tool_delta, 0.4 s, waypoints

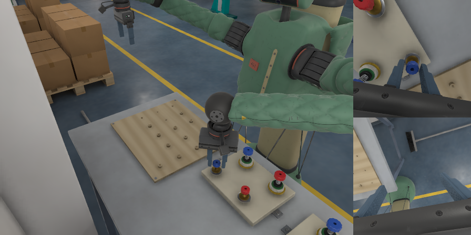R -238 406 1178, 0 100 0, -51 0 86, 110. L 108 610 590, 0 100 0, -98 0 21, 32. Camera 1497, -2 59 81, 100 3 0

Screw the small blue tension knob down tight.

R500500500 L500500500500500458481
